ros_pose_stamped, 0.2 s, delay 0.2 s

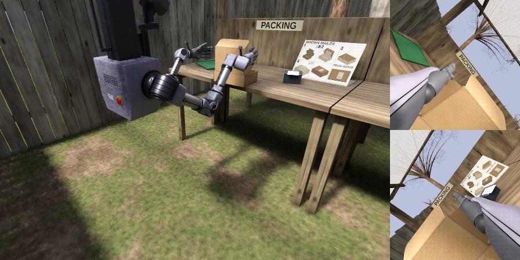R 757 -135 1088, 47 88 0, 88 -47 0, 29, tips 56 104 74, 30 143 97, 5 153 101, -20 142 101, -44 122 85. L 758 132 1087, 47 -88 0, -88 -47 0, 14, tips 55 -104 74, 27 -119 118, 5 -147 108, -20 -143 99, -44 -122 86. Base. Camera -504 -933 1332, 62 62 -48, 69 -72 -3
right_pose: {position: {x: 0.7567, y: -0.1352, z: 1.0880}, orientation: {x: -0.605, y: -0.363, z: -0.608, w: 0.364}}
right_gripper: {position: 0.0290}
right_thumb: {thumb_x: 0.0557, thumb_y: 0.1040, thumb_z: 0.0743}
right_index: {index_x: 0.0302, index_y: 0.1427, index_z: 0.0974}
right_middle: {middle_x: 0.0050, middle_y: 0.1533, middle_z: 0.1014}
right_ring: {ring_x: -0.0198, ring_y: 0.1421, ring_z: 0.1010}
right_little: {little_x: -0.0443, little_y: 0.1221, little_z: 0.0855}
left_pose: {position: {x: 0.7576, y: 0.1322, z: 1.0874}, orientation: {x: 0.607, y: -0.366, z: 0.605, w: 0.363}}
left_gripper: {position: 0.0139}
left_thumb: {thumb_x: 0.0551, thumb_y: -0.1038, thumb_z: 0.0742}
left_index: {index_x: 0.0274, index_y: -0.1185, index_z: 0.1177}
left_middle: {middle_x: 0.0050, middle_y: -0.1468, middle_z: 0.1085}
left_ring: {ring_x: -0.0199, ring_y: -0.1431, ring_z: 0.0991}
left_little: {little_x: -0.0442, little_y: -0.1217, little_z: 0.0861}
base: {forward: 0.0000, left: 0.0000, turn_left: 0.000}

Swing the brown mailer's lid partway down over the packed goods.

right_gripper: {position: 0.0245}
right_thumb: {thumb_x: 0.0554, thumb_y: 0.1041, thumb_z: 0.0743}
right_index: {index_x: 0.0292, index_y: 0.1367, index_z: 0.1044}
right_middle: {middle_x: 0.0050, middle_y: 0.1463, middle_z: 0.1084}
right_ring: {ring_x: -0.0208, ring_y: 0.1461, ring_z: 0.0960}
right_little: {little_x: -0.0443, little_y: 0.1211, little_z: 0.0865}
left_pose: {position: {x: 0.7576, y: 0.1324, z: 1.0875}, orientation: {x: 0.607, y: -0.366, z: 0.605, w: 0.363}}
left_gripper: {position: 0.0039}
left_thumb: {thumb_x: 0.0556, thumb_y: -0.1038, thumb_z: 0.0745}
left_index: {index_x: 0.0255, index_y: -0.0973, index_z: 0.1255}
left_middle: {middle_x: 0.0050, middle_y: -0.1472, middle_z: 0.1086}
left_ring: {ring_x: -0.0199, ring_y: -0.1430, ring_z: 0.0989}
left_little: {little_x: -0.0442, little_y: -0.1228, little_z: 0.0840}
base: {forward: 0.0001, left: 0.0000, turn_left: 0.000}
